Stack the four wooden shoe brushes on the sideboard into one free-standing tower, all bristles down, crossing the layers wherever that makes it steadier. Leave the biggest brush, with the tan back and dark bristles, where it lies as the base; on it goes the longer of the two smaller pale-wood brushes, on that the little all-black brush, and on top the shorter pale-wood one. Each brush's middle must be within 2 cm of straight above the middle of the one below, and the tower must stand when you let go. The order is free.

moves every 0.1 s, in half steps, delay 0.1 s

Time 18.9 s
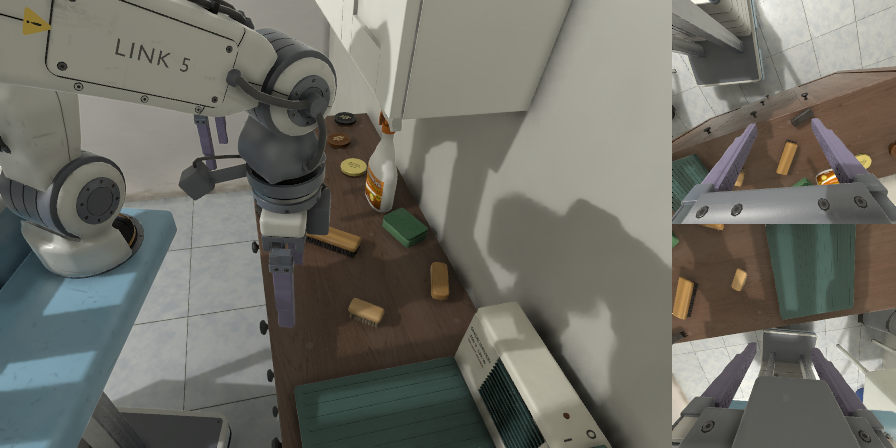C543 R490597325500600500496500400080e437508280 L446615420500600500503500600080e423503368

hold
R500504500 L500504500
R500516500e500516500 L500516500e500516500
R500534500e500534500 L500534500e500534500
R500550500e500548500 L500550500e500548502
R500558500e502552502 L500558500e502552506
R500558500e502550502 L500558500e502552506
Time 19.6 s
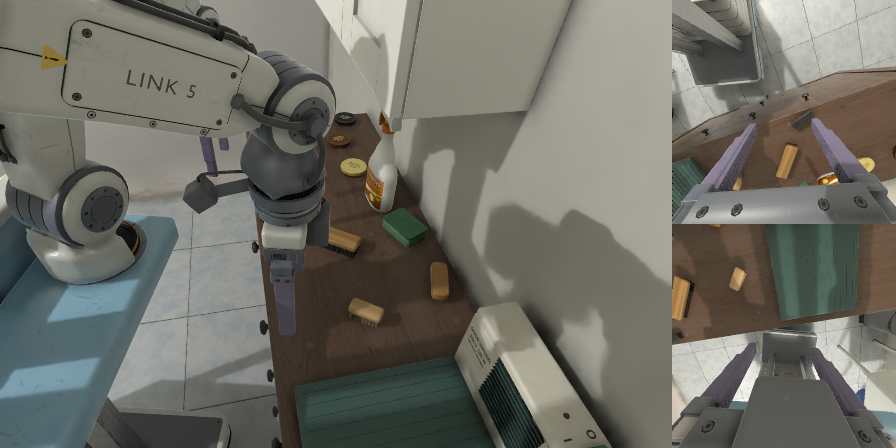C543 R490602325500600500496500400080e437513281 L446620420500600500503500600080e424508369

R500554500e500550500 L500552500e502550502
R500550500e500550500 L500550498e500550500
R500550500e500550500 L500550500e500550500
R500548500e500550500 L500550500e500550500
R500546500e498550498 L500546500e498550498
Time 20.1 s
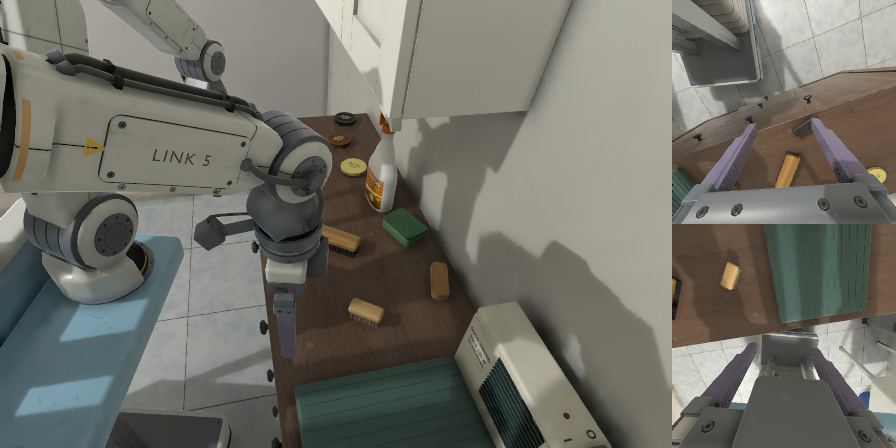C543 R490615325500600500496500400080e438524281 L446633420500600500503500600080e424520370

R500536500e496548496 L500536500e495548490
R500522500e496532498 L500520500e495532490
hold
hold
hold
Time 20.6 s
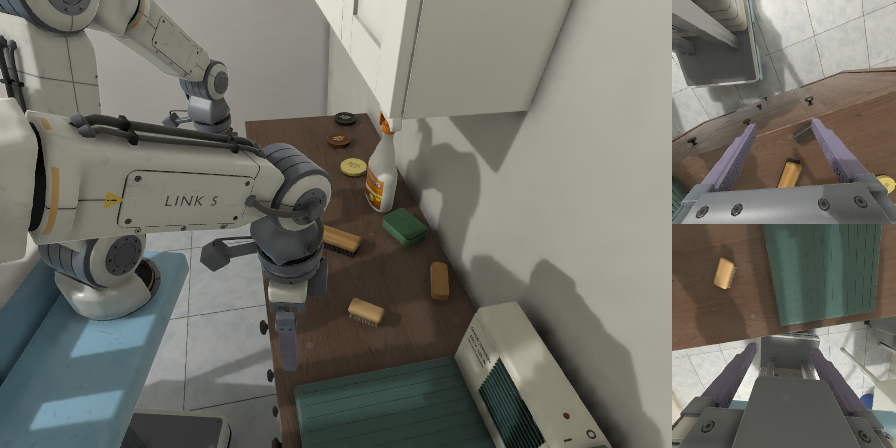C543 R490622325500600500496500400080e437533280 L446639420500600500503500600080e423528368

hold
hold
R497500488 L510504495500504500481
R494500471 L523506490502510502500
R492500445 L542510481504518504500
R490500427 L560514475506526504500
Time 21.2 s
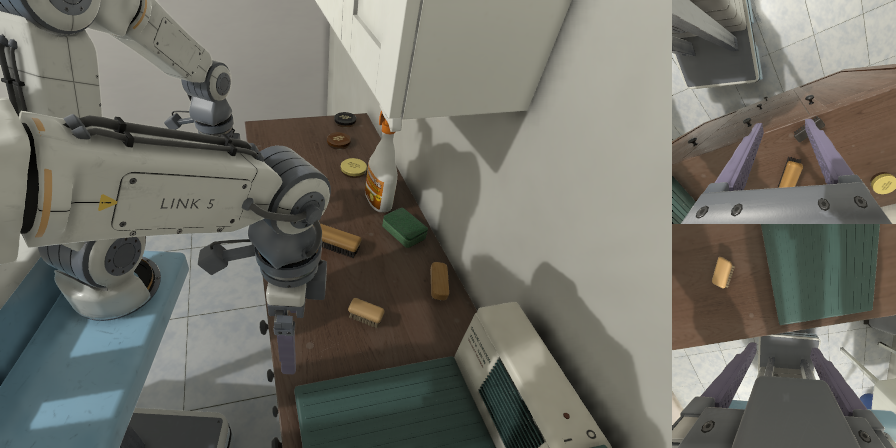C543 R490622323500600500496500400080e436532279 L448640419500600500506500600061e424528369

R488500421 L577518468508534505500
R487500429 L587520463508540507500
R490500447 L593520459510542507500
R495500463 L595520459510542507500
R498500480 L597520459508540505500
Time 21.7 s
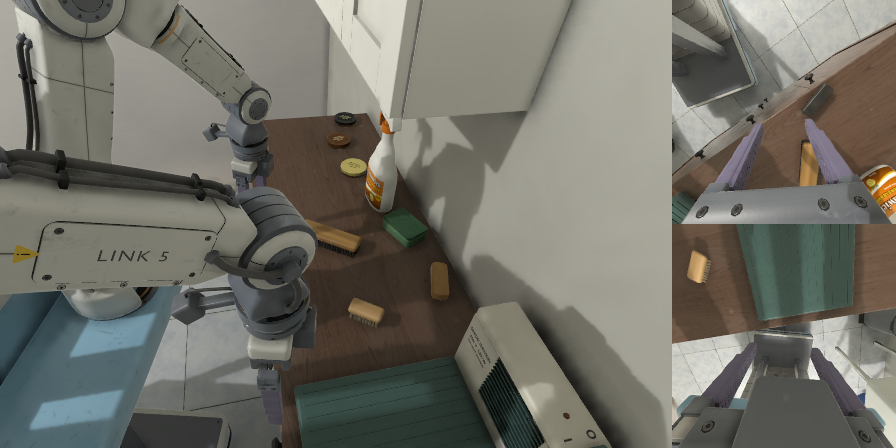C543 R487622307500600500496500400080e430529271 L464644412495600506531496595061e431529369

L597522459508540505500
L595522459508542507500
L595520459508542507500
L597520461508542507500
L597520461508542505500
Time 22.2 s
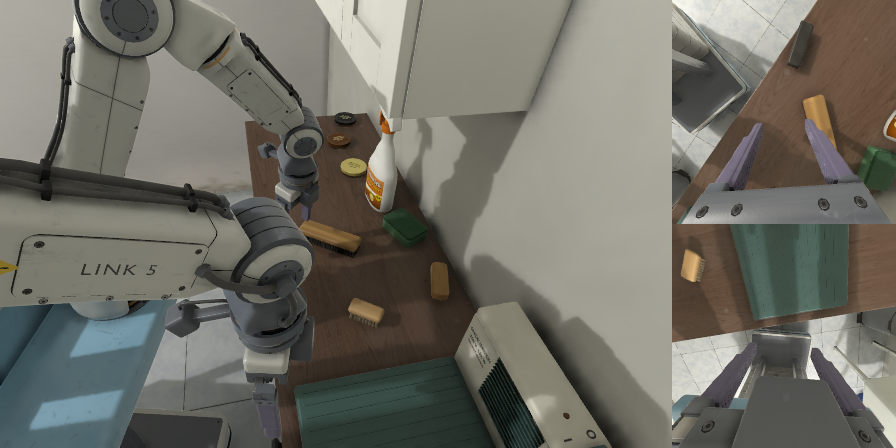C543 R487622305500600500496500400080e429529270 L486649403493599515561492579061e445533368

L599518464510542505500
L601516466510542505500
L603512470510540507500
L602510472508540507500
L604508476508542507500
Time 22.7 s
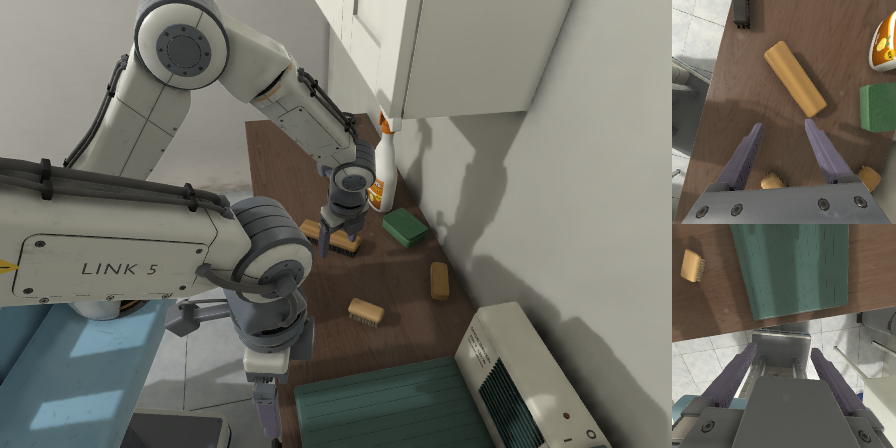C543 R487622305500600500496500400080e429529270 L509653395494597524583491555061e461540365

L606506478508542507500
L608504480510542507500
L608502482510542507500
L608500484510542505500
L606500484508540505500
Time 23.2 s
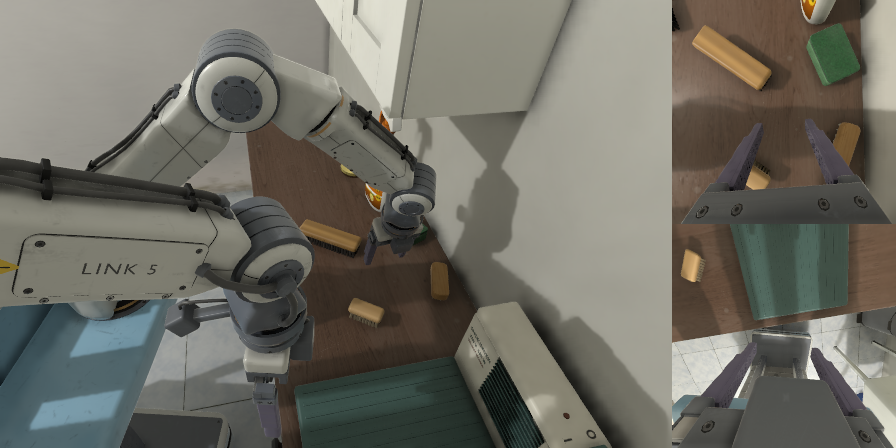C543 R487622305500600500496500400080e429529270 L533654390497595532597494524061e475551361

L601502486508540505500
L593504487508536507500
L579508490508532505500
L563512491506526502500
L542514495504518502500
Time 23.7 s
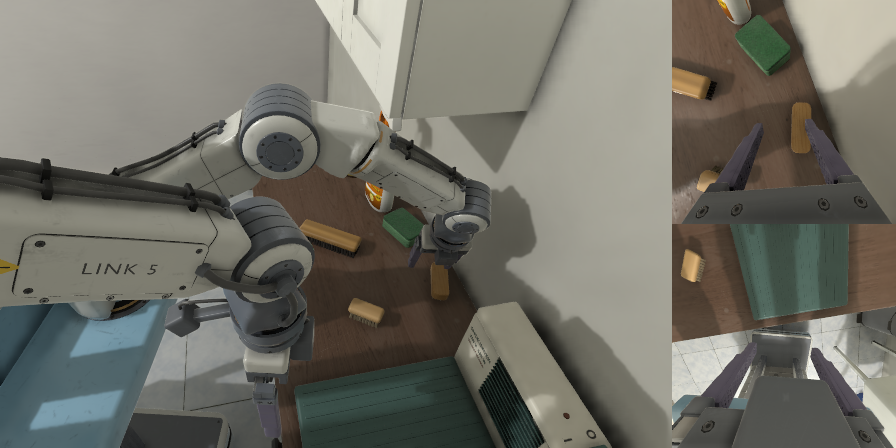C543 R487622305500600500496500400080e429529270 L555655386503593537600499495061e486565358

L526516496502512500500
L512512499502506500500
hold
L500500500
hold
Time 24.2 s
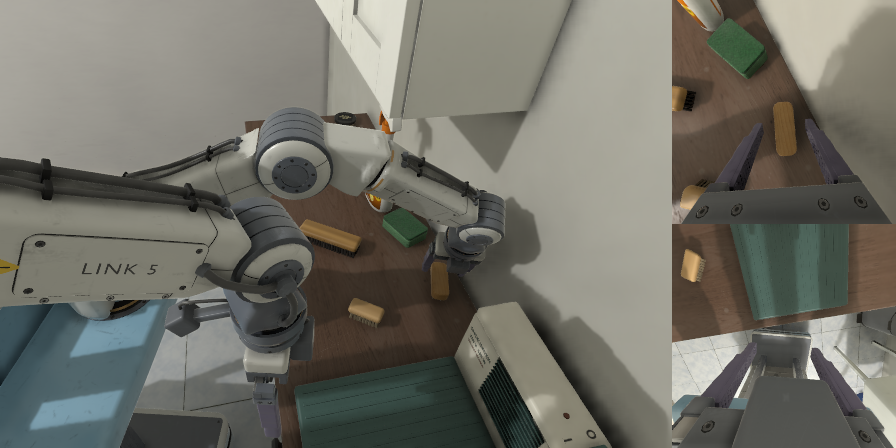C543 R487622305500600500496500400080e429529270 L561657386506592539599500485061e489570357

hold
L500510500
L500522500
L500536500
L500544500
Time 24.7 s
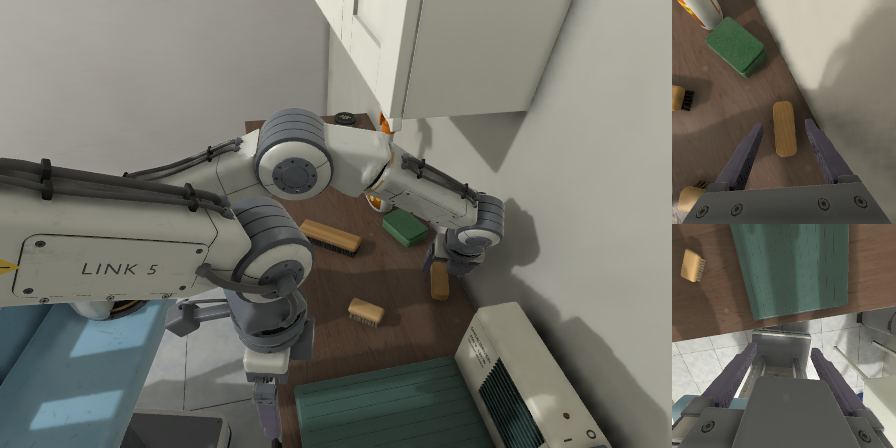C543 R487622305500600500496500400080e429529270 L561659386506592539599500486061e490571357

L500540500
L500530500
hold
hold
L500500500
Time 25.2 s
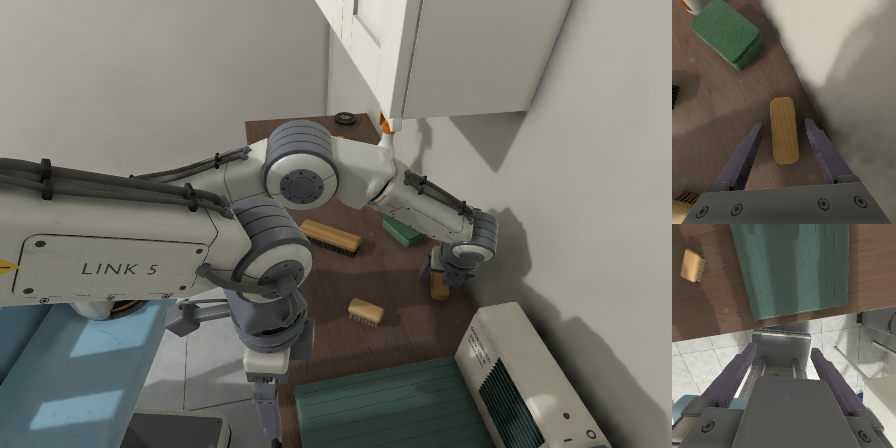C543 R487622305500600500496500400080e429529270 L561667386506592539599500486061e492575357

L500500500500500500460
L500500500500500500460
L500500500500500500460
L500500500500500500490
L500498500500500500490
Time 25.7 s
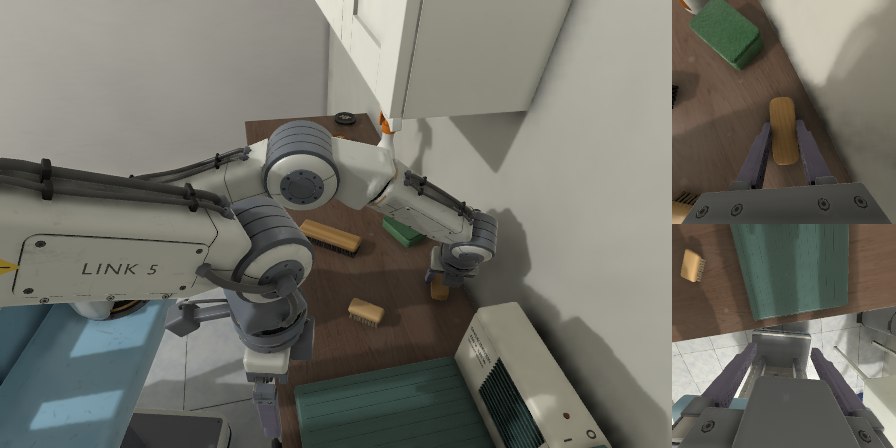C543 R487622305500600500496500400080e429529270 L561667386506592539599500486033e492575357

L500486500500500500490
L498470500
L488444505500504500500
L471428510500508500500
L440430523500510500500
L409448533500512500500
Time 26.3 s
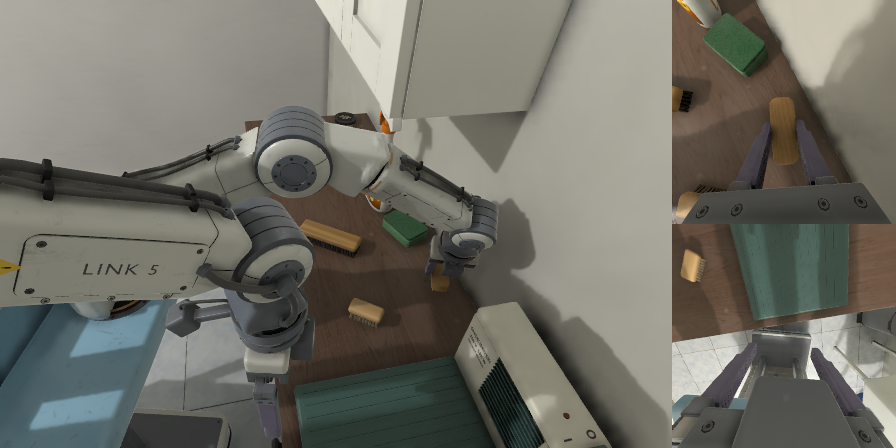C543 R487622305500600500496500400080e429529270 L559658387507592539599500483033e488568357

L388470541500512502500
L380484543500512502500
L378494547500512502500
L380498551500512502500
L383498557500512502500
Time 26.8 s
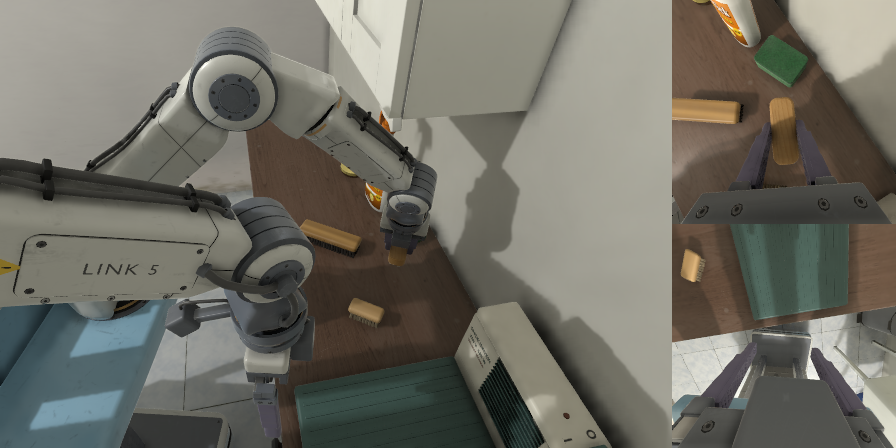C543 R487622305500600500496500400080e429529270 L535651395511592538597500474033e471548362

L387498561500512502500
L395500564500512500500
L405504565500512500500
L424514554500510500500
L443524542500508502500
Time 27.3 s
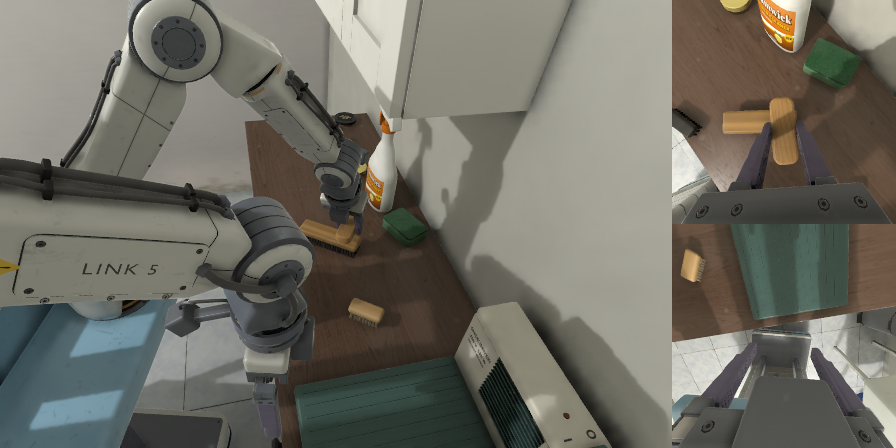C543 R487622305500600500496500400080e429529270 L511651409514592537594500465033e456538368

L466528525500506502500
L483526513
L494516504
hold
hold
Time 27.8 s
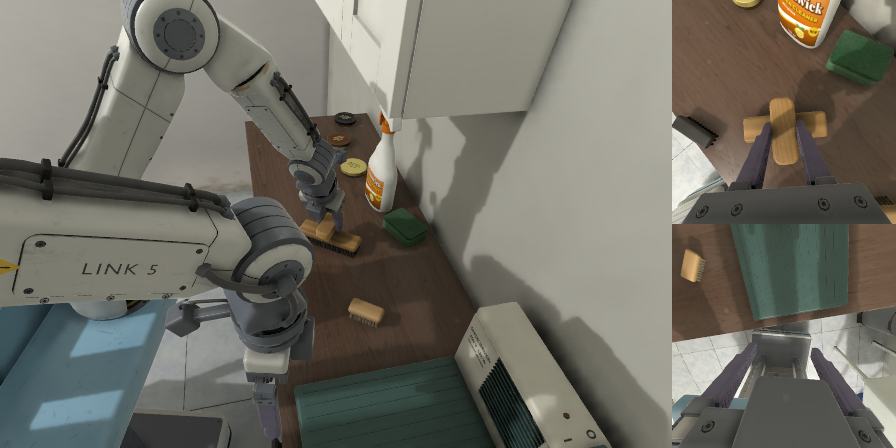C543 R487622305500600500496500400080e429529270 L503656415515592536592500461033e454538372

hold
L502502502
L502504504
L502508504
L500508502
L500510500
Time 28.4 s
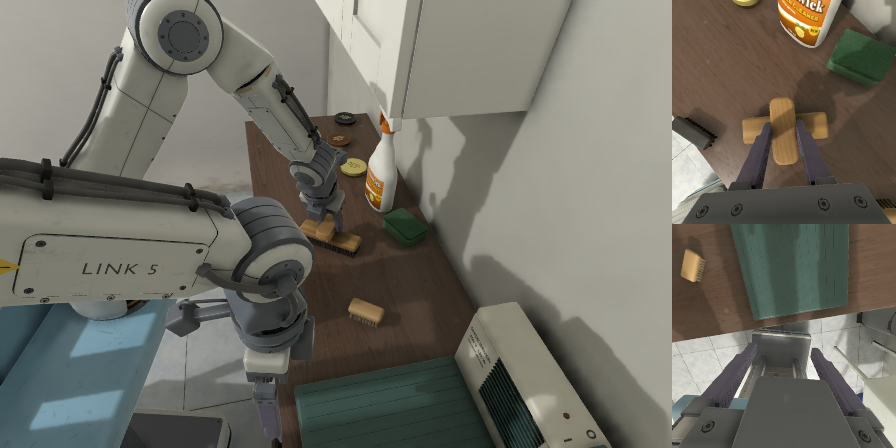C543 R487622305500600500496500400080e429529270 L503657416515592536592500461033e455539373

L500512500
L500500500
hold
hold
hold
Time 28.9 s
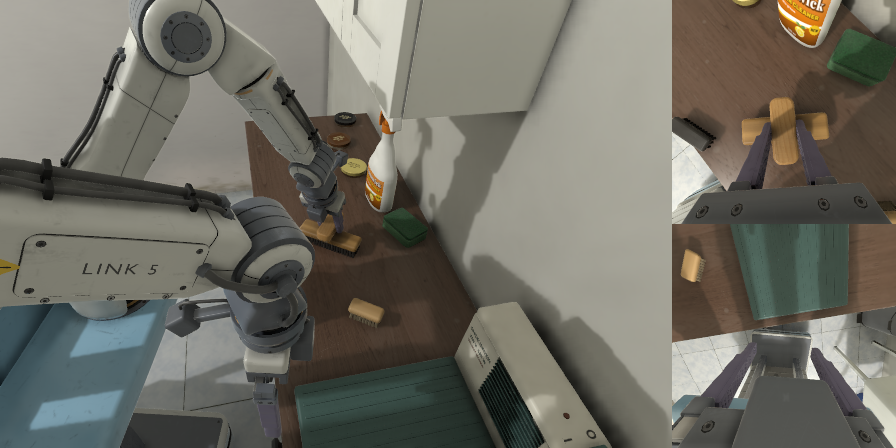C543 R487622305500600500496500400080e429529270 L503658416515592536592500461033e456539373

hold
hold
L498500500500500500525
hold
hold
hold
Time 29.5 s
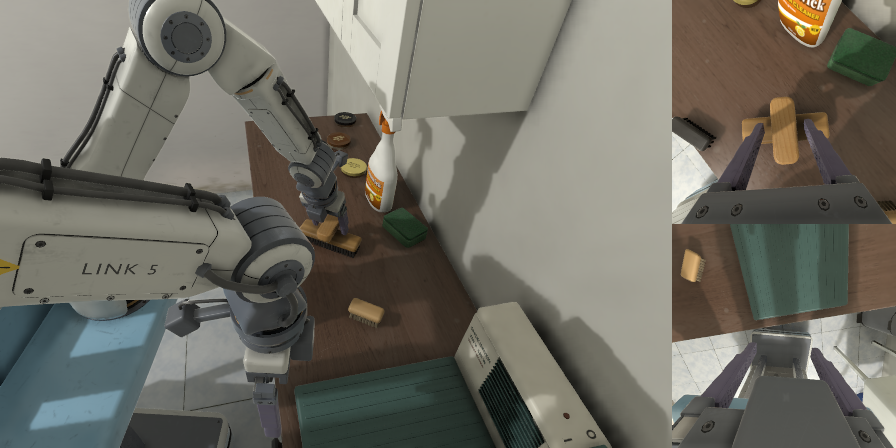C543 R487622305500600500496500400080e429529270 L503658416515592536592500461058e456539373

L500498500
L500488498
L500476500
L496460502496492500500
L490450503490482499500
L473452508484470499500
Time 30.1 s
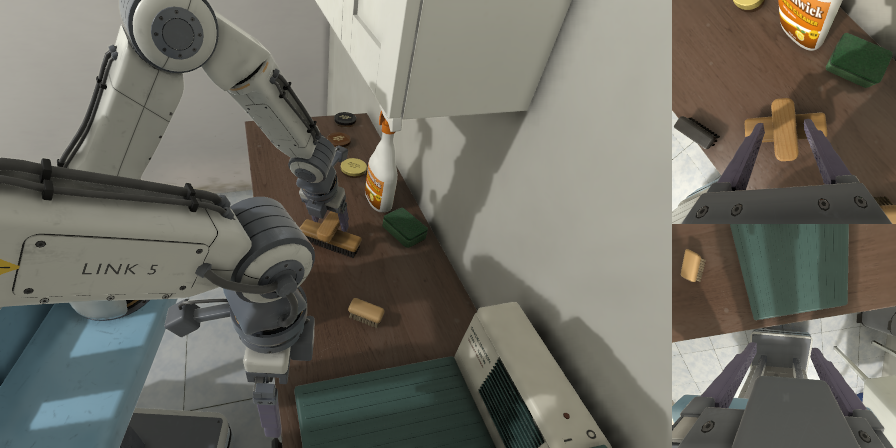C543 R487622305500600500496500400080e429529270 L503654416515592536592500462058e453537372

L455462517480464498497
L440478525480462498500
L431490531480460498500
L429500531480460498500
L427506530478460498500
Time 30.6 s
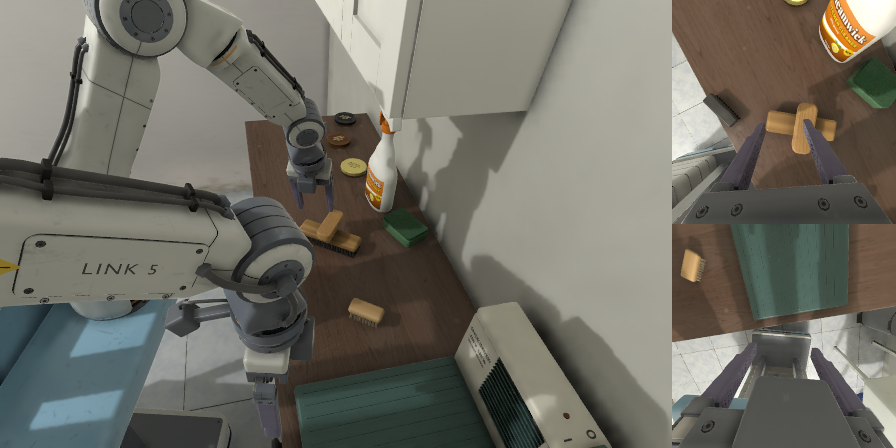C543 R487622305500600500496500400080e429529270 L493647420508596525599495488055e445534373

L427510530478460498500
L429514533478460498500
L429518531480460500500
L432520529480462500500
L436524527480462500500
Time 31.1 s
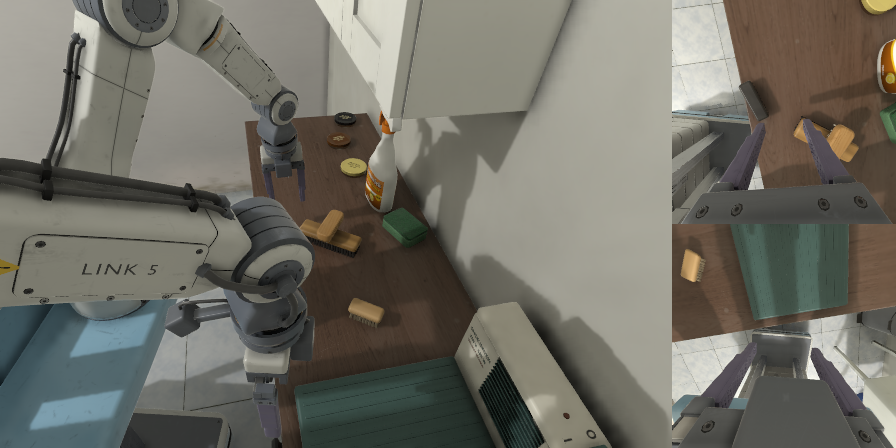C543 R487622305500600500496500400080e429529270 L477649427504599510598494520055e440535380

L442528526482464499500
L454532521484470499500
L467532511486476499500
L483528507490482501500
L494522504494486502500
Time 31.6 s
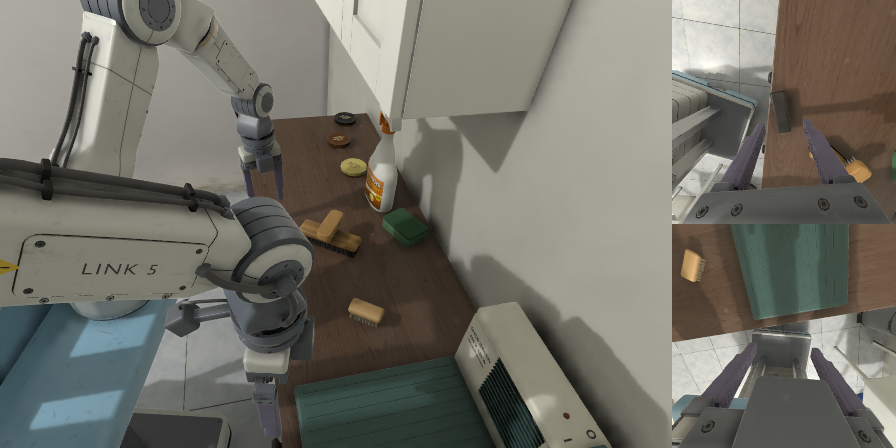C543 R487622305500600500496500400080e429529270 L465655432504600497589498545055e438538390

L498514502
hold
hold
hold
L500510498
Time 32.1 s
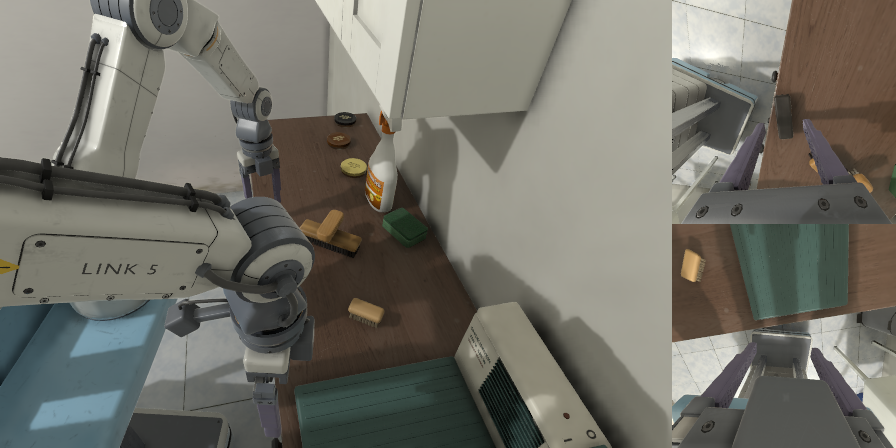C543 R487622305500600500496500400080e429529270 L464658433503600494586500551055e438540393

L500520500
L500536500
L500544500
L502540500
L502528500500502498500
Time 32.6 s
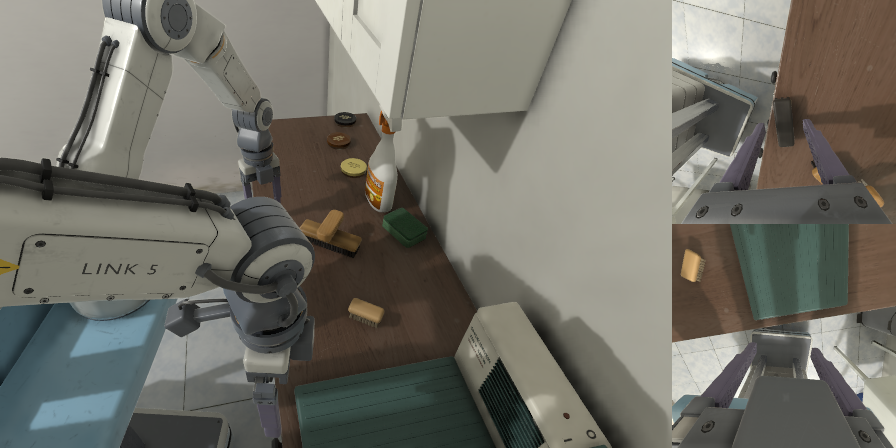C543 R487622305500600500496500400080e429529270 L464665432503600494586500550055e440543396

hold
hold
L500500502500500500500
L500500500500500500460
L500500500500500500460
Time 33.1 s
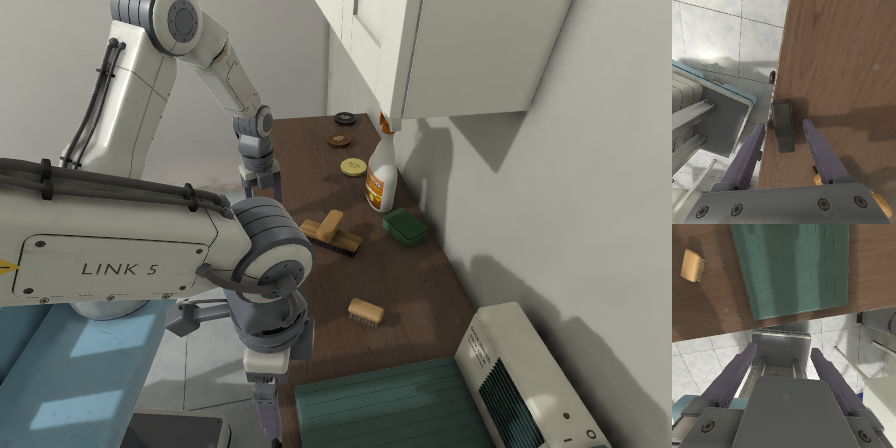C543 R487622305500600500496500400080e429529270 L464668433504600494587499550055e441544398

L500500500500500500460
L500500500500500500474
R502500502500500500480 L500498500
R507504511500502498500 L500488500
R514512523498504494500 L500474500500498500500
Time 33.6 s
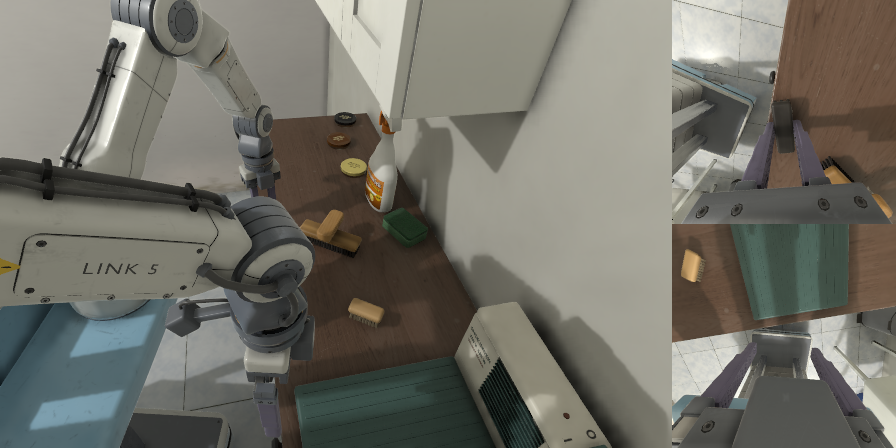C543 R487622305500600500496500400066e429529270 L464667433504600494587499550026e441545398

R526522546497508490500 L502450498500490500500
R539532567497510486500 L508432495500480500500
R550540584495514482500 L531418486500472500500
R559544595496516478500 L554418474500466500500
R562548601496518476500 L577432462498462500500
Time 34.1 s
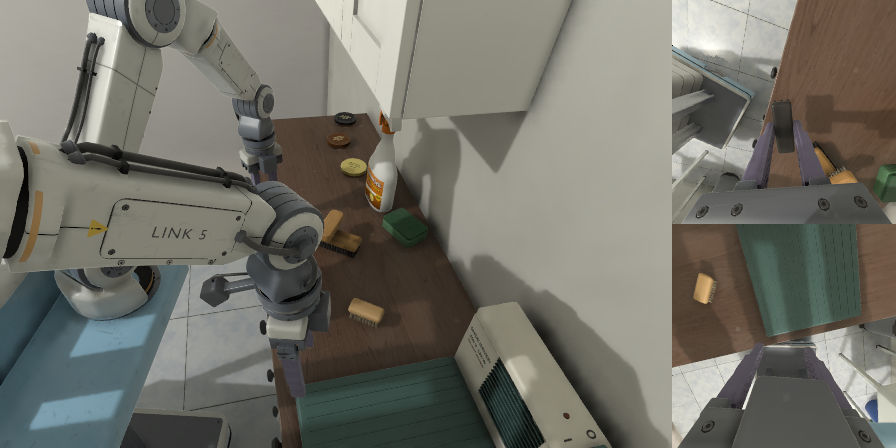C543 R495628318510599497488498401060e436532278 L467654431505600495580499560026e438539391

R562548603496518476500 L594450455498460500500
R562548605496518478500 L604468452498460500500
R562548605496518478500 L606482450498460500500
R562548603496518476500 L600492452500464500500
R560550601496516476500 L590500457500466498500
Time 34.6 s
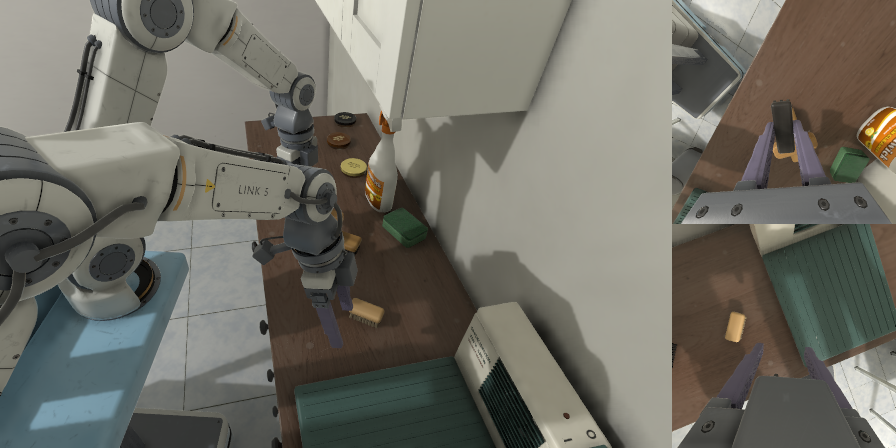C543 R509639342526596490474497404060e448544297 L489645421505600496558500582026e444537382

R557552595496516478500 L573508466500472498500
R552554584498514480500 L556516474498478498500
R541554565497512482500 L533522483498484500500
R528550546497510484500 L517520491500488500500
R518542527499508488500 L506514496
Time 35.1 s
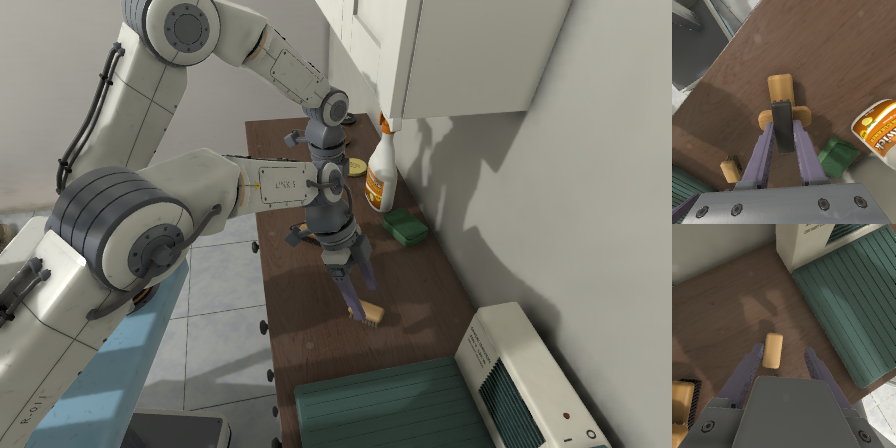C543 R521651360539590483463499407060e455564316 L502648414506600497541500591026e452540380

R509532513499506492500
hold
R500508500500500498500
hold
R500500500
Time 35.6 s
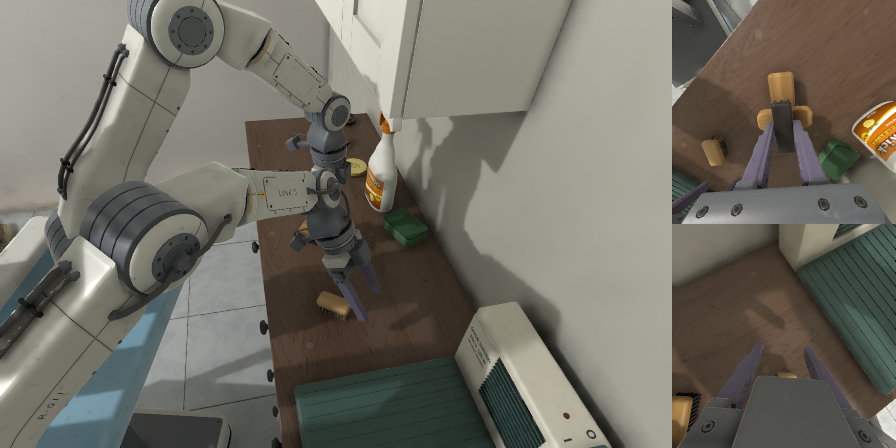C543 R522657363543588481459500409060e456572320 L503649414506600498540500592026e453540380

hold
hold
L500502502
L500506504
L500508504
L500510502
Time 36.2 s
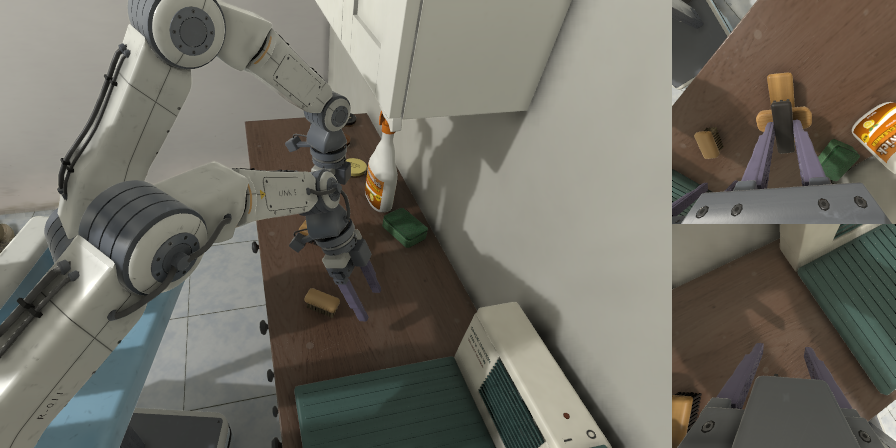C543 R523657363543588481460500409060e456571320 L503650415506600497540500592026e453540381

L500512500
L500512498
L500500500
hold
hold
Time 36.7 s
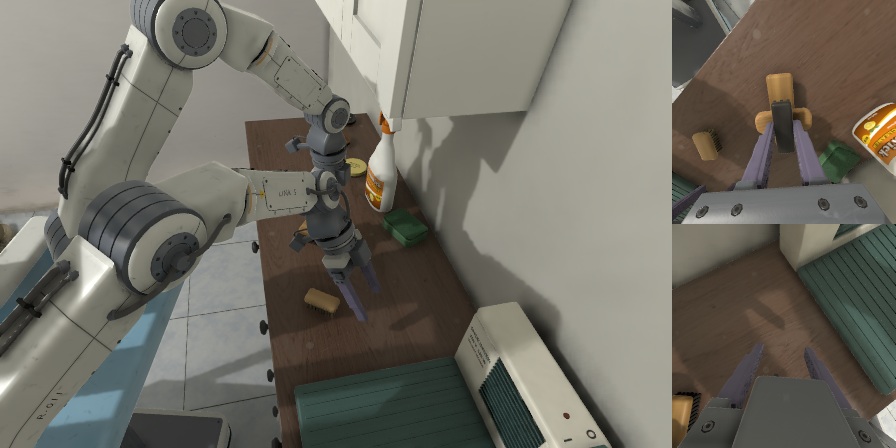C543 R522657363543588481460500409060e456571320 L503651415506600498540500592026e454541381

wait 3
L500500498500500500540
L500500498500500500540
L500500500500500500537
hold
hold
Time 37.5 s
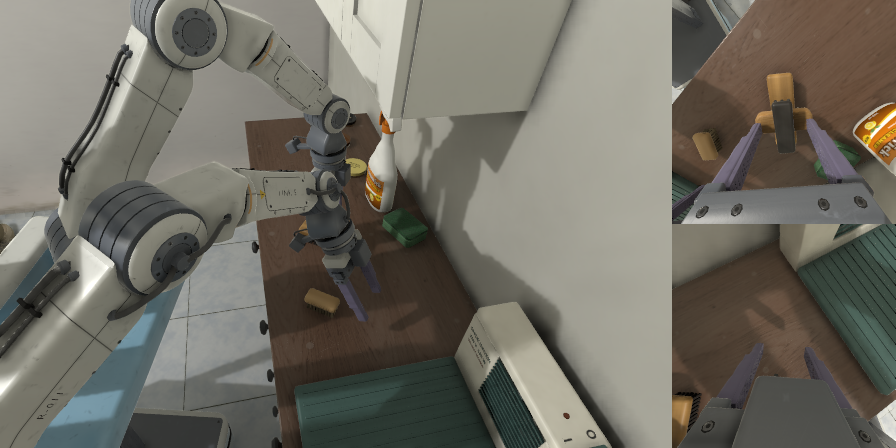C543 R522656363543588481460500409060e456571320 L503651415506600497540500592067e454541381

hold
R498500500 L500496500
R488500503 L500486498
R475500506 L496470502
R455498511 L487450509
R443498516 L472440524
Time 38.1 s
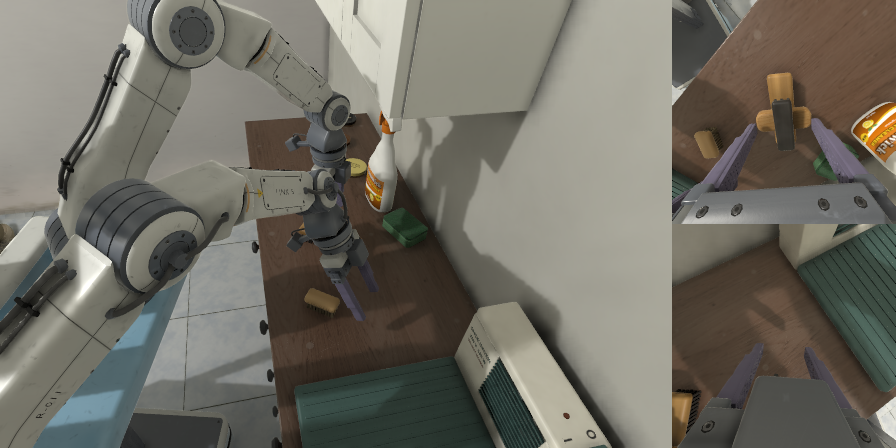C543 R521657363543588481460500409060e455571320 L503649415506600498540500592080e453540381

R439498515 L448444544
R447500514500502500500 L429456561
R461500509 L422472568
R473500506 L427484565
L438494553
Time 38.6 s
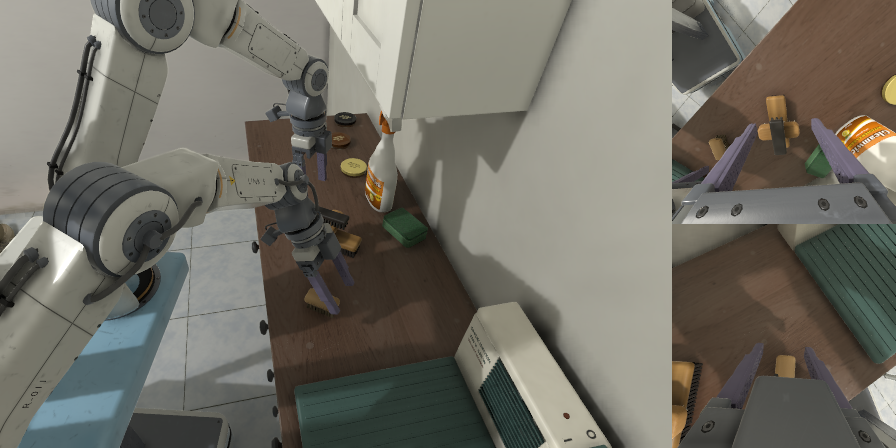C543 R509656367543588481459500409060e449567322 L491638425507600497540500592080e444536381

L451496542
L465498531
L476498520
hold
hold
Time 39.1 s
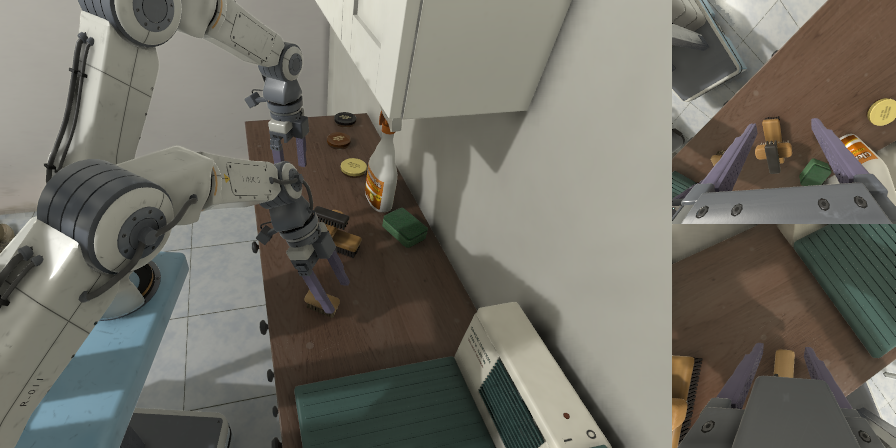C543 R507657367543588481459500409060e448567322 L481637434507600497540500592080e439536384

hold
R492502501 L500500500
R482504503
R467516507
R463526507
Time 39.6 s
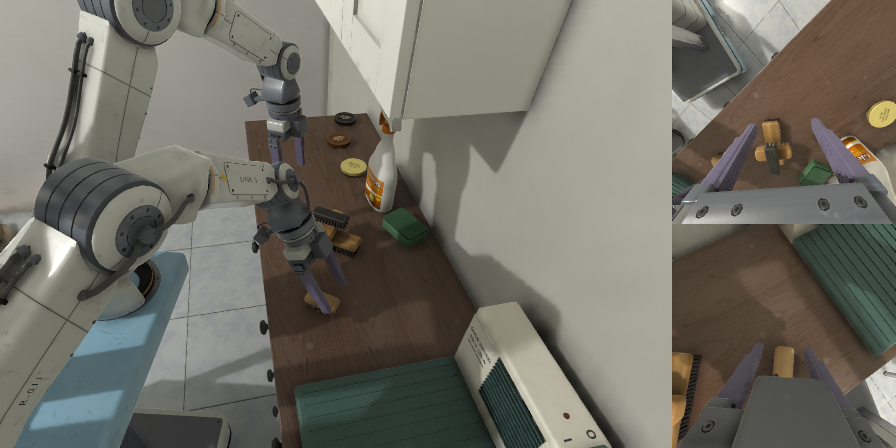C543 R505657367543588481459500409060e447567322 L480637434506600497540500592080e439536384

R471540506
R486542503
R496536502
R500526500
hold
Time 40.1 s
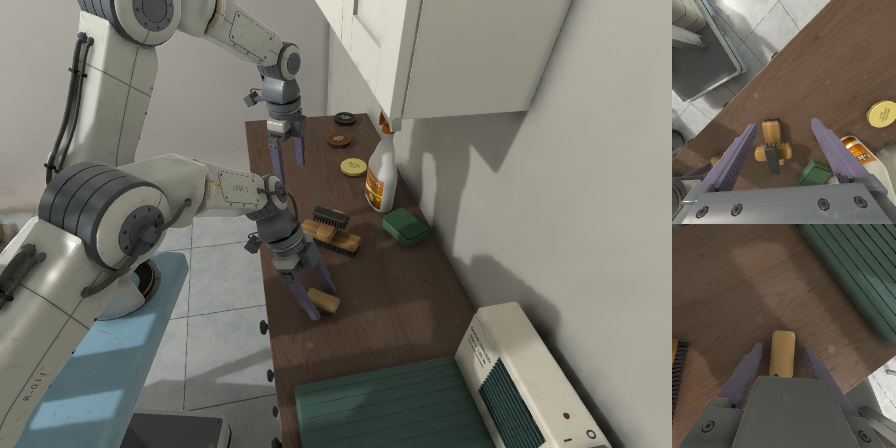C543 R501665368543588481459500409060e445569325 L480637434506600497540500592080e439536384

hold
hold
R500500500500500500460
R500500500500500500460
R500500500500500500460
R500500500500500500469
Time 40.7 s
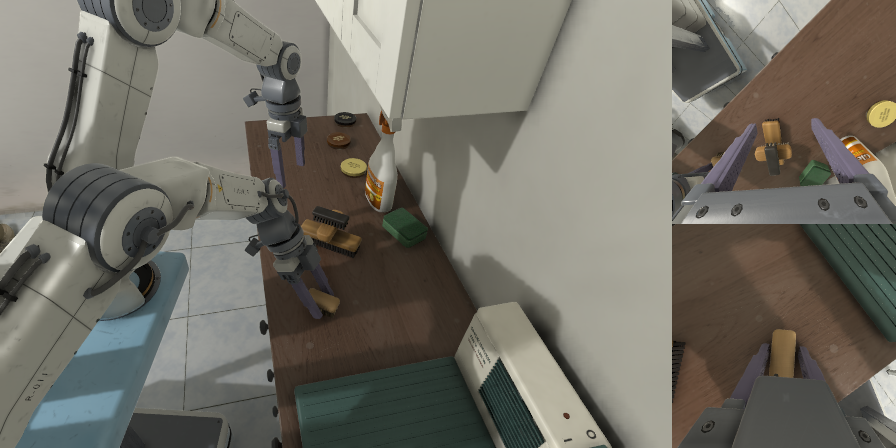C543 R501666368543588481459500409032e446570325 L480637434506600497540500592080e439536384

R500498500
R500486500
R500474500500498500500
R500462500500488500500
R500456502500476500500
R502450506500464500500
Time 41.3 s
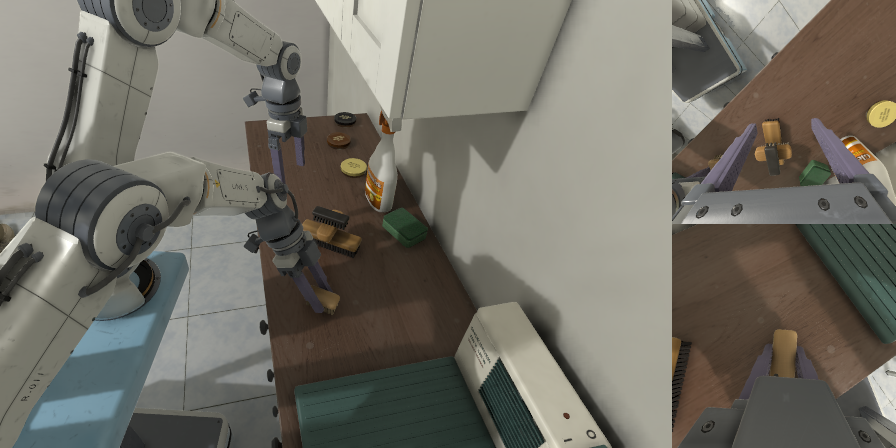C543 R501663368543588482461500408031e445568324 L480637434506600497540500592080e439536384

R501444510500460500500
R503442516500456500500
R502444522500456500500
R502448530500456500500
R503452538500456500500
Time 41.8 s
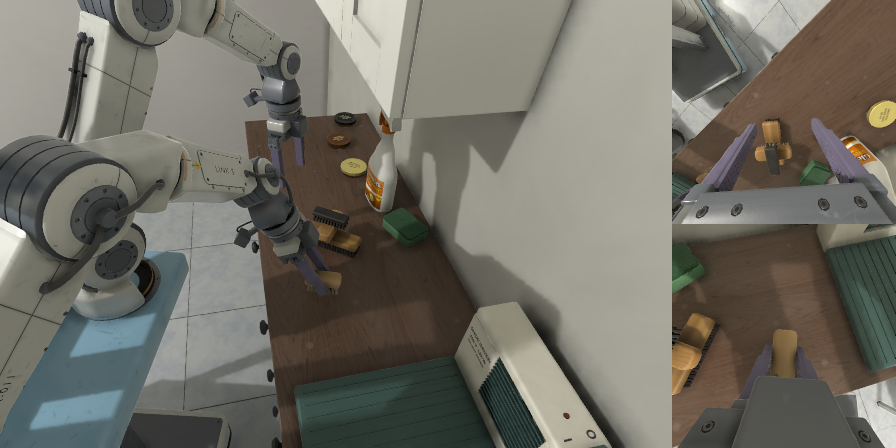C543 R501651371547588496491500400031e442557317 L480637434506600497540500592080e439536384

R502456546500456500500
R504462552500456500500
R504468556500456500500
R503476558500456500500
R503482560500456500500
